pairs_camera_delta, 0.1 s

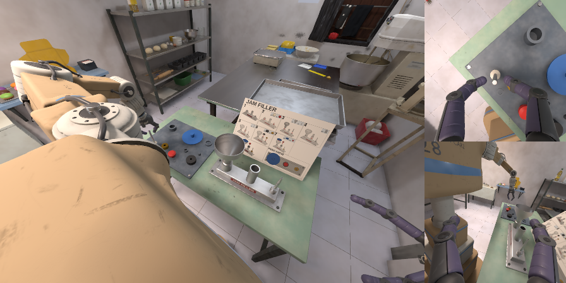R 311 192 288, -91 -18 37, 36 -78 51, 126, tips 0 -74 146, 0 74 147. L -348 -54 787, -10 44 89, 95 -23 21, 30, tips 0 23 146, 0 -23 146. Base. Head 54 47. Camera 1438, 0 -69 -73

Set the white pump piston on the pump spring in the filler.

R: position x=+0 y=+0 z=+0 rotation rx=+0.1 ry=+0.0 rz=+0.0 | L: position x=-1 y=+20 z=+21 rotation rx=+0.1 ry=+0.0 rz=+0.1 grip=-6 thumb thumb_x=+0 thumb_y=-4 thumb_z=-1 index index_x=+0 index_y=+6 index_z=-1 | base forward=+0 left=+0 turn_left=+0.0
